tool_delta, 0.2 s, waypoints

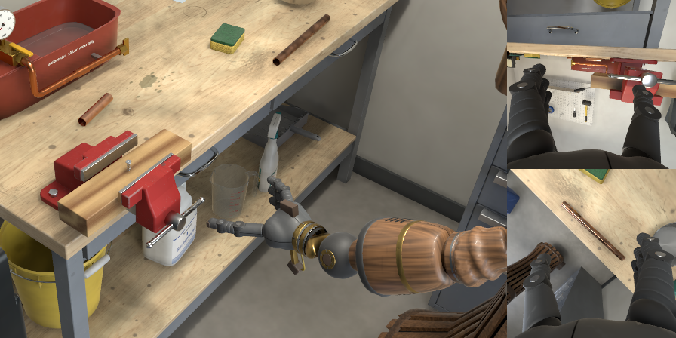R 261 742 1700, -29 95 -12, -27 4 96, 126, tips 0 -75 145, 23 74 147, 0 74 147, -23 74 147. L 73 901 966, -65 27 71, -74 -1 -68, 126, tips 0 76 145, 23 -74 147, 0 -74 146, -23 -74 147. Camera 957, 6 64 77, 100 -10 0

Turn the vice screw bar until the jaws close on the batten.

R500501500 L478515498505497523500t500500500i500501500m500500500r500500500
